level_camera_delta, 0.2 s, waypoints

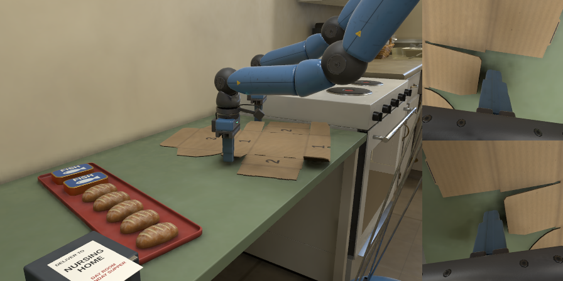R 186 366 1459, -2 100 1, -30 0 -95, 0. L 44 367 1012, 0 100 0, -30 0 -95, 0. Base. Camera 1172, -1 30 95, 100 2 0

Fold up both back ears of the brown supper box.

R498509490501500501501 L504507509500500500500 B500500500
